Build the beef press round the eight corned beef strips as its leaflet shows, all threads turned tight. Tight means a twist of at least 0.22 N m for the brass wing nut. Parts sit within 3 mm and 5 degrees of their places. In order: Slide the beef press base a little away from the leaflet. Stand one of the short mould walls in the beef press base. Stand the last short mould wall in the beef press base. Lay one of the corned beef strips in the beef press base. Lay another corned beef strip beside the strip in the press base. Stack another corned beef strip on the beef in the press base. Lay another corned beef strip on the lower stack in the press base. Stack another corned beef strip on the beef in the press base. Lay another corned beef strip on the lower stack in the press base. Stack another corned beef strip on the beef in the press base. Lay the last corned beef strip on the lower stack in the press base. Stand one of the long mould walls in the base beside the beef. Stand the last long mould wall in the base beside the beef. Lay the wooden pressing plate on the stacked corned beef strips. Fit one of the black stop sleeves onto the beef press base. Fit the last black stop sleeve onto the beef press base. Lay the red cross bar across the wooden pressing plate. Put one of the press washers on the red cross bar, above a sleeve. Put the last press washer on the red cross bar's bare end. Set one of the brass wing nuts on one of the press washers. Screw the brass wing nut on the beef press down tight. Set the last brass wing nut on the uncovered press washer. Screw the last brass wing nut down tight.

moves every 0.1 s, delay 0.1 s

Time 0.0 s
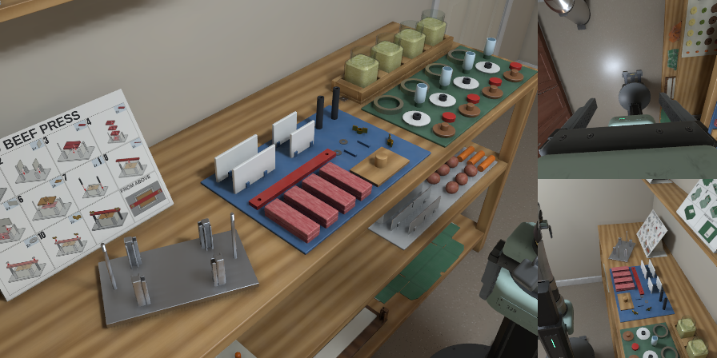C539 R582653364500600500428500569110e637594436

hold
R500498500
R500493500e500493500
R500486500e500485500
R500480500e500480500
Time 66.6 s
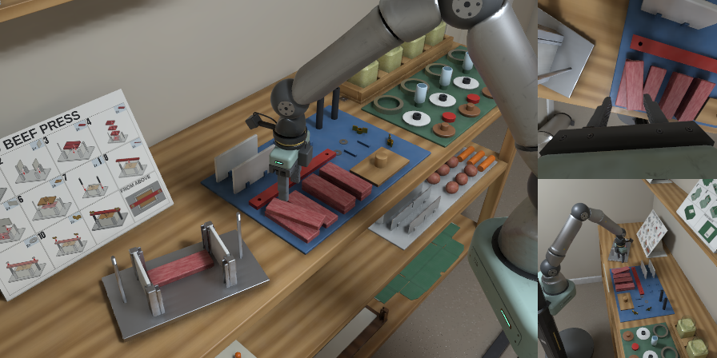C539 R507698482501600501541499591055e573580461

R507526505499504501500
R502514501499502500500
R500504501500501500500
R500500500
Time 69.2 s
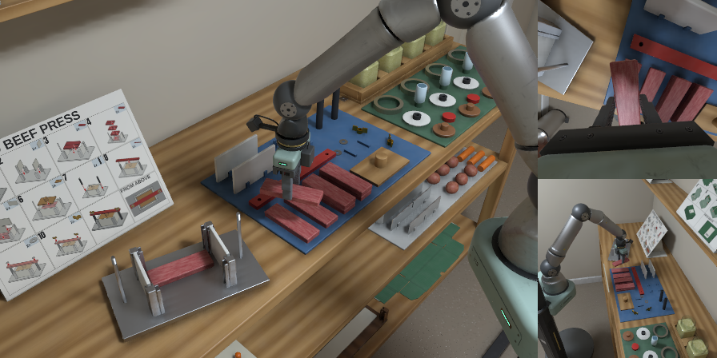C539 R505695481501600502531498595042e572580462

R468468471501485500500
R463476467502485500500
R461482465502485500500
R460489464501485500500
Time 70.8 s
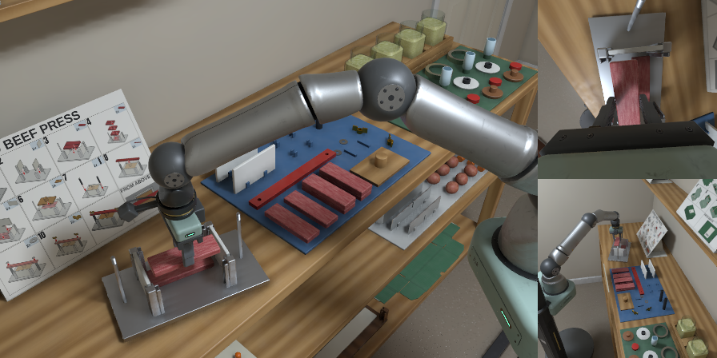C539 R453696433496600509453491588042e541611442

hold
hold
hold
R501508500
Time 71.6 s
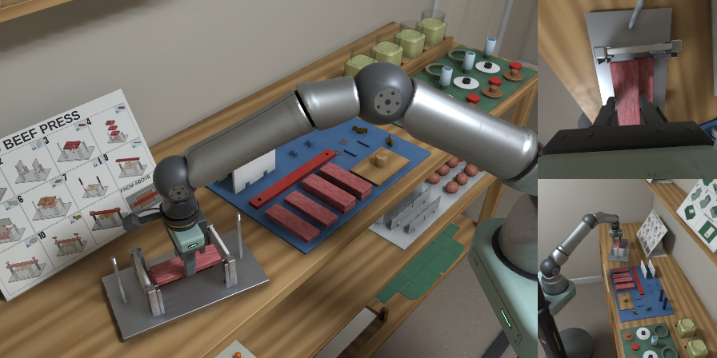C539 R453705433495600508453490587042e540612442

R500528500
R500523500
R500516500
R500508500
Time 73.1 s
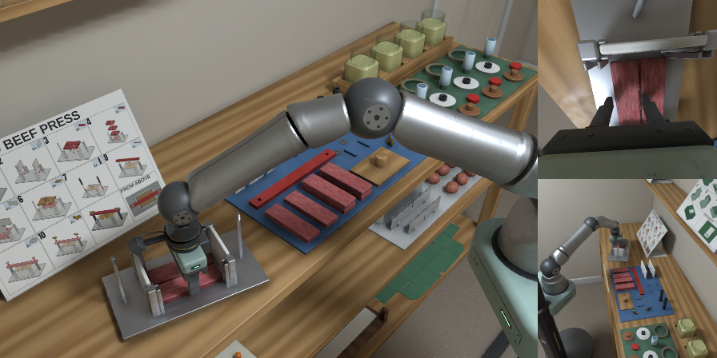C539 R453716433495600509454490588054e537618442

R510453509499513499500
R518452517499515499500
R525458522499515499500e525464514
R531466528499515499500
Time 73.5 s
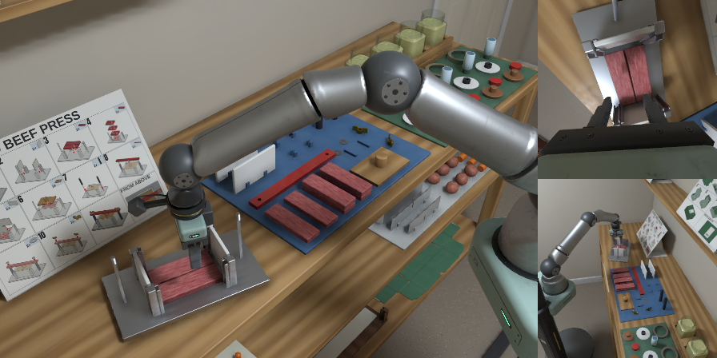C539 R458697437497600508470491595054e544606444

R536474533499515499500
R539482534498515500500
R540488536498515500500
R540493537499515499500
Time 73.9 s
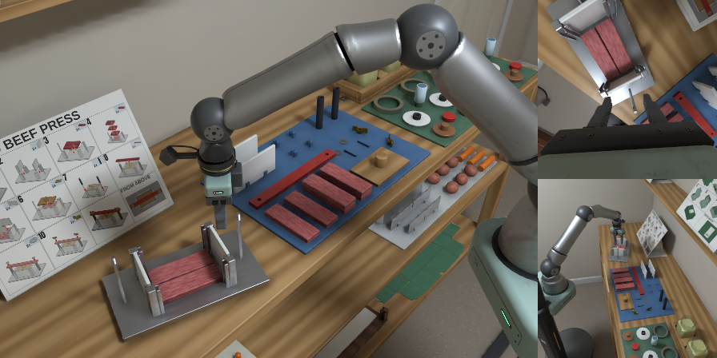C539 R473685451498600506493493600054e557590451

R540497537499515499500
R541500537499515500500
R541502538499515500500
R541504537499515500500
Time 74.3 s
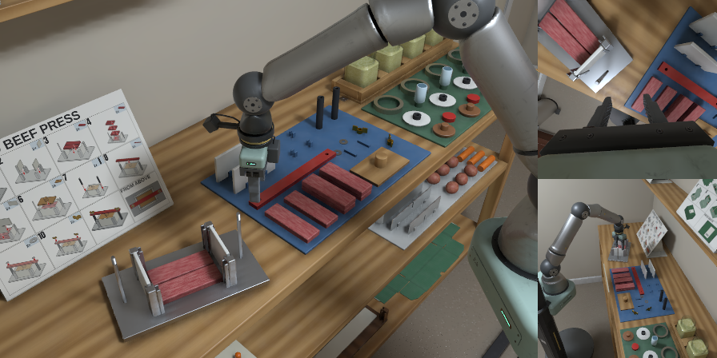C539 R491683468500600505516495599054e569580455

R540507537499515500500
R540509537499515500500
R540511536498514500500
R539515535499514500500
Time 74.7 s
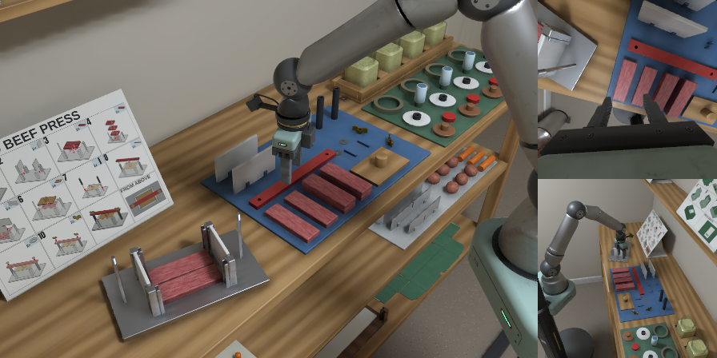C539 R508686485500600503538497592054e579575459

R537520535499515500500
R533528531499515500500
R528535526499514500500
R518534516499512501500
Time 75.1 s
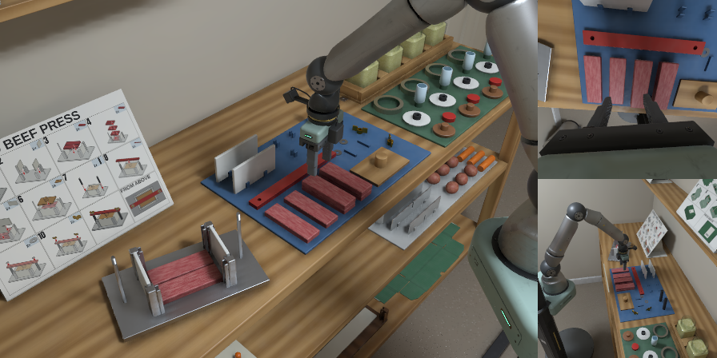C539 R525695500500600501558499581054e582575466

R509529508500509501500
R503516502500505500500e495507508
R500505500
hold
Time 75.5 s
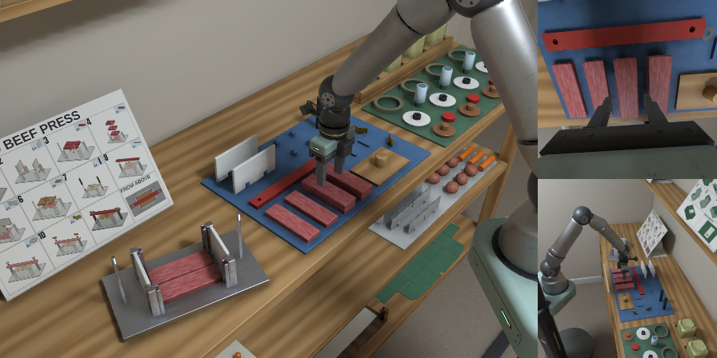C539 R530707504500600500569500573054e579580471

hold
R500500500
hold
R500502500
R500512500
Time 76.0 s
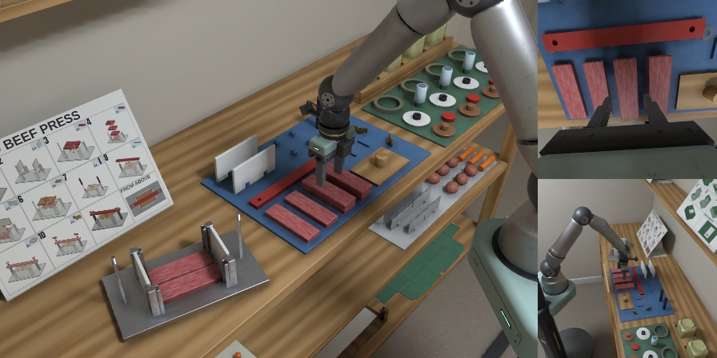C539 R530707505500600500569500573054e579580472

R500523501
R500525501
R500520500501500500500
R500510500
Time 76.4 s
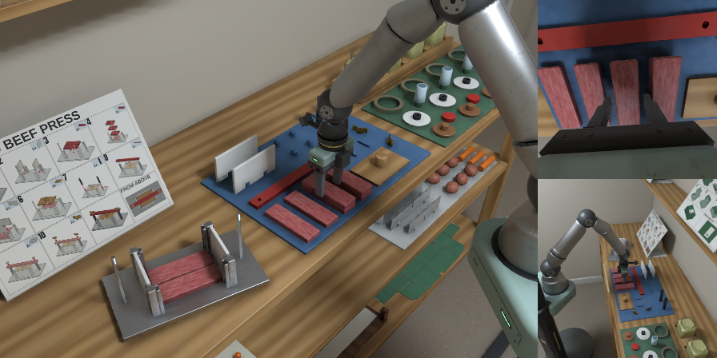C539 R530716505500600500569500573054e575584475

R500503500
R500500500
R500500500500500500486
hold
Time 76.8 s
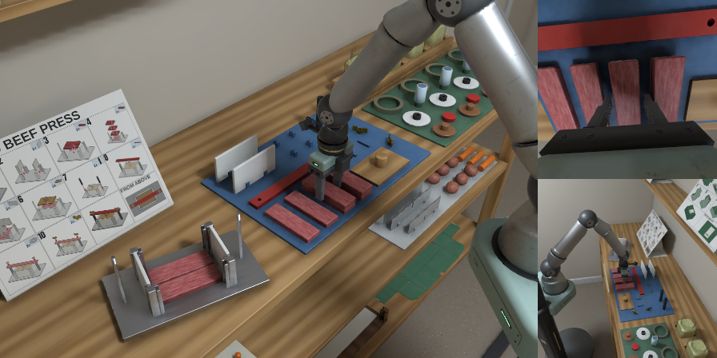C539 R530718505500600501569500573054e574585475

hold
hold
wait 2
R500491499
R499480499
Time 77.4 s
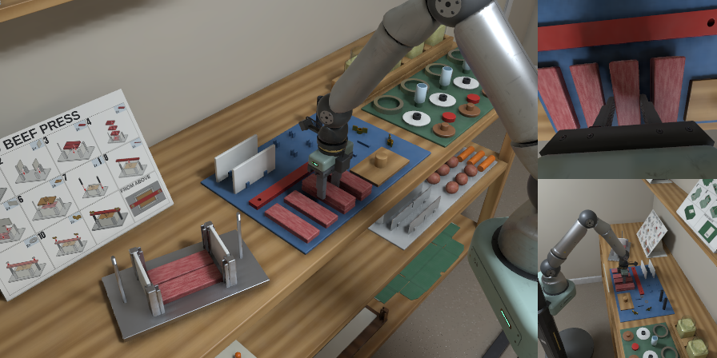C539 R530717505500600501569500573042e574585475

R496467497500494500500
R490458493500488500500
R480458485500486500500
R470465478500485499500
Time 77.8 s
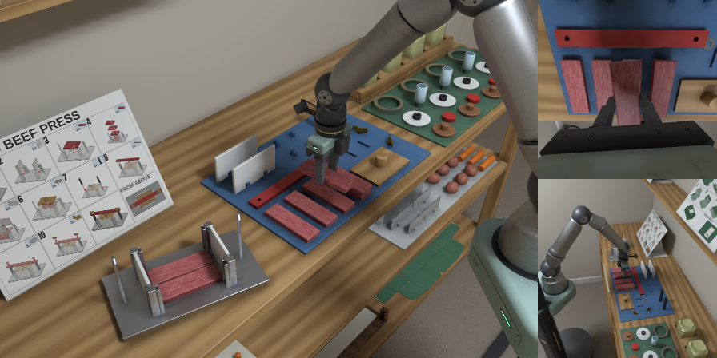C539 R527702502500600501560500580042e580579470

R462475473500484499500
R459482470500485500500
R457487469500485500500
R456490469500484500500
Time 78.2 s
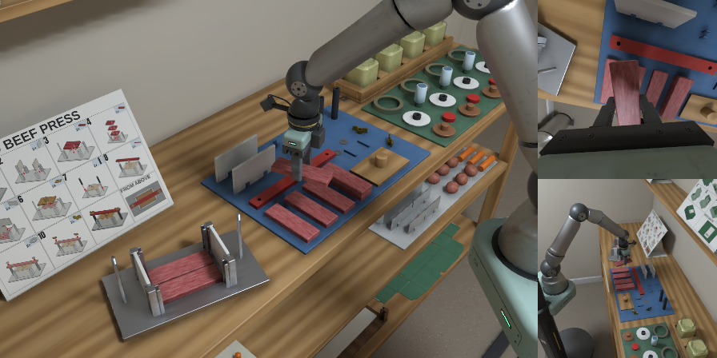C539 R510691490500600501540499592042e578578464

R456491469499484500500
R457490469499485500500
R457490468500485501500e479514496
R456490468500484501500
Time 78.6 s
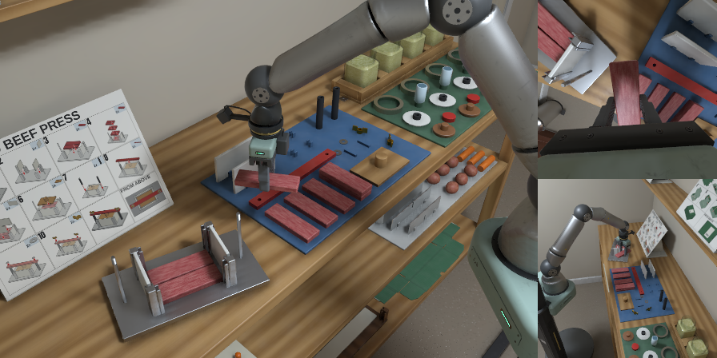C539 R493687478501600500519500598042e569583461

R456490469500484500500
R456490468500485500500
R457490468500485501500
R457491469500484501500
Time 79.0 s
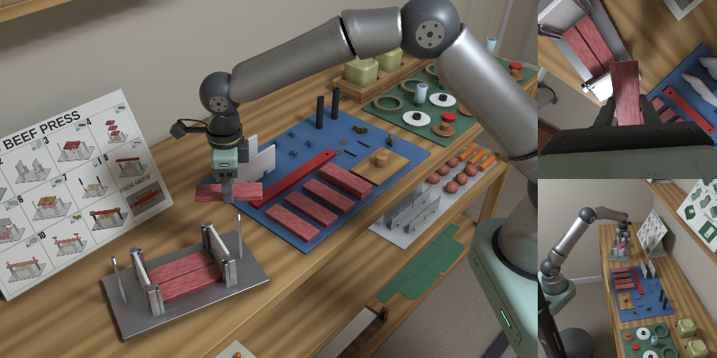C539 R472682461500600500493500600042e558591458

R456497469500484500500
R458506470500485500500
R465523475500485501500
R474536482500485501500
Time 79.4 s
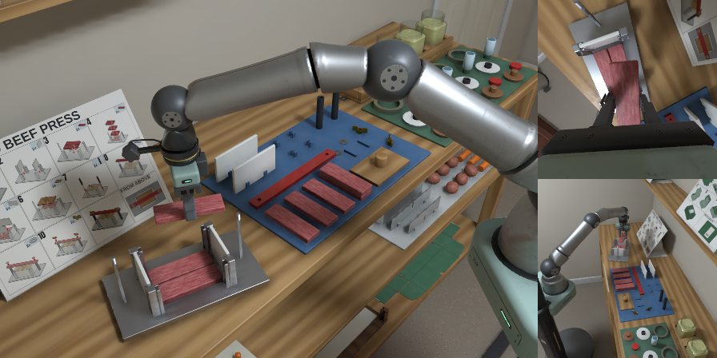C539 R453683448500600500469500595042e544607451

R485538490500487501500
R494530496500491501500
R499515499500495501500
R500505500
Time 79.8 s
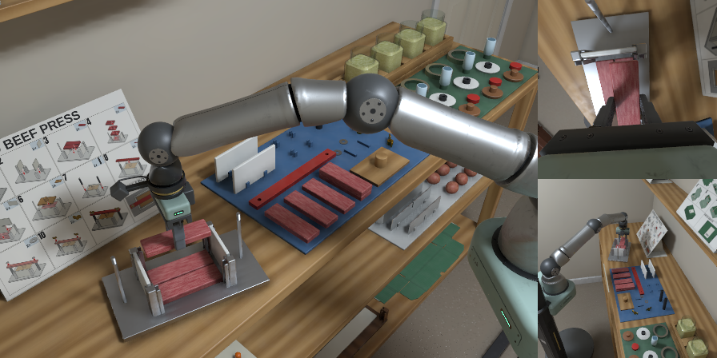C539 R448698444500600500453500588042e537620448

hold
hold
hold
R500511499
R500522499
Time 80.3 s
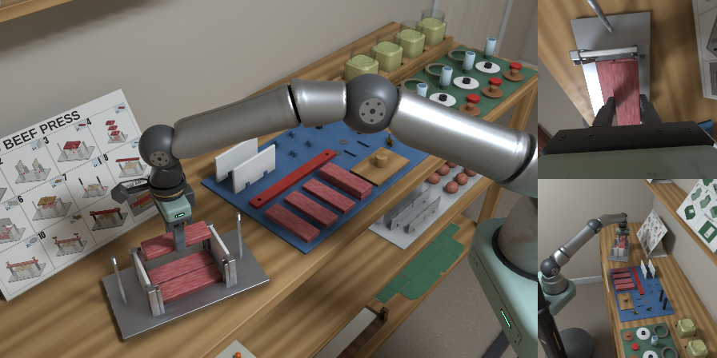C539 R448698444499600500453500588042e537621448

R500531499
R500532500
R500528500
R500520500
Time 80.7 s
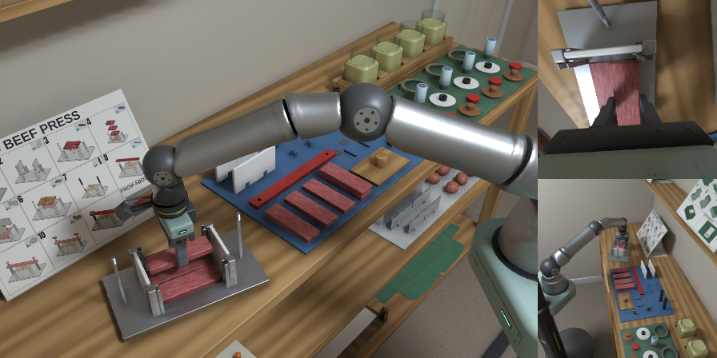C539 R448710444500600500453500588042e535626448

R500510500
hold
hold
R500500501500500500508
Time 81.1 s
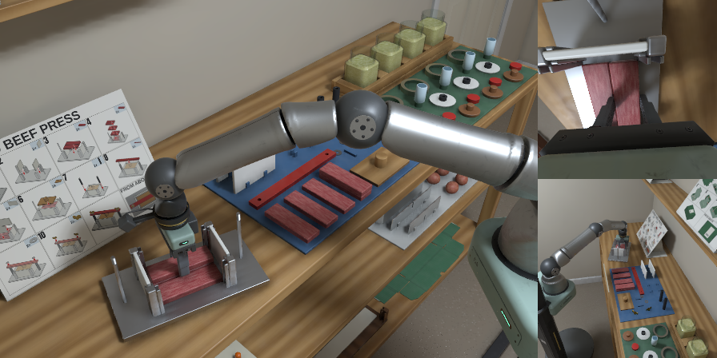C539 R448716443499600500453500588042e534628448

hold
R500500500
hold
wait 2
R500492500
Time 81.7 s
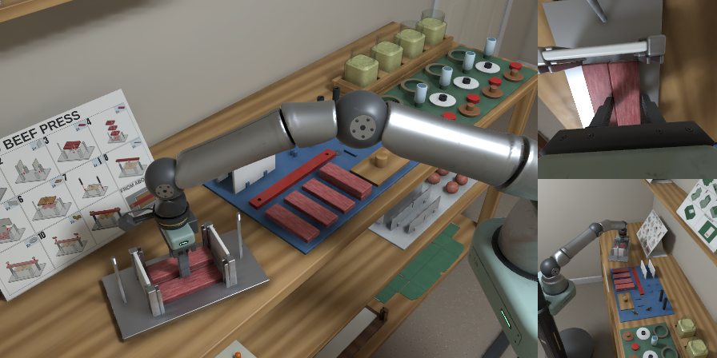C539 R448716444499600500453500588050e534628448

R500483500500501500505
R501469501500506500500
R502458502500510500500
R506451505500512500500
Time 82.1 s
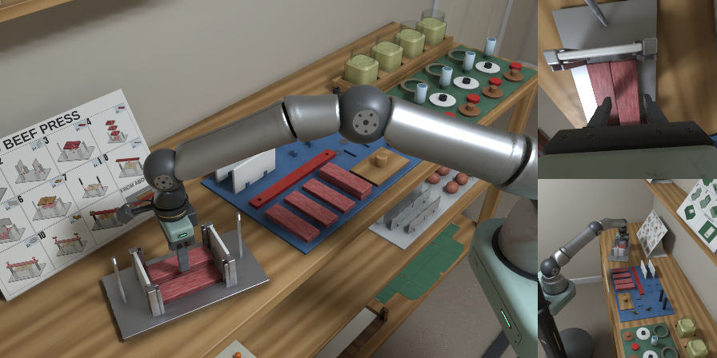C539 R448708444499600500456500590055e535624448

R512451508500513499500
R520456514499513499500e520464511
R527463520500513500500e526460515
R534477527500513500500e530459516
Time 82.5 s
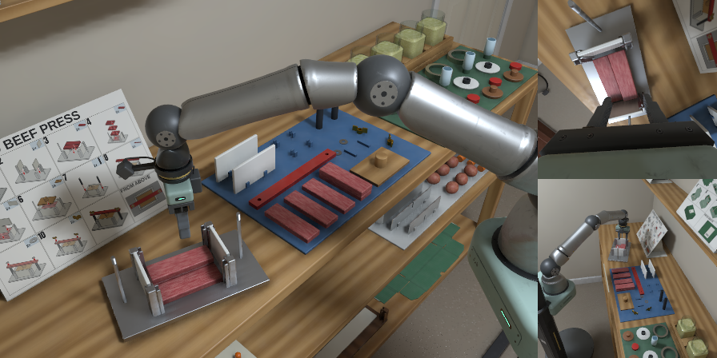C539 R453688447500600500474500597055e542610450

R540491530500513499500
R542502532500513499500
R542508532500513500500
R541510531500513500500
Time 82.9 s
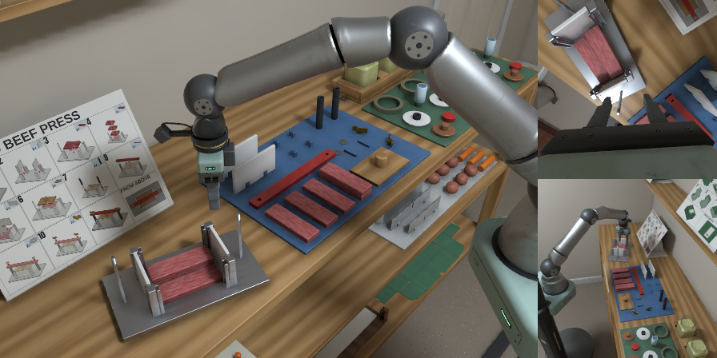C539 R469682461500600500494500600055e555594457

R541510532500513499500
R542510532500513499500
R542509531500513500500
R542509531500513500500
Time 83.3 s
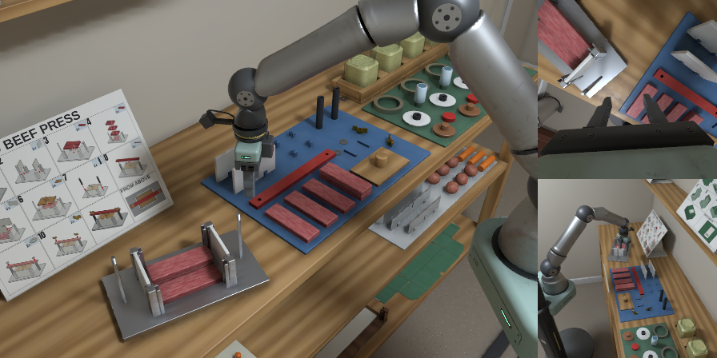C539 R488687475500600500514500599055e566585461

R541510531499513499500
R541510532500513499500
R542510531500513500500
R542510531500513500500
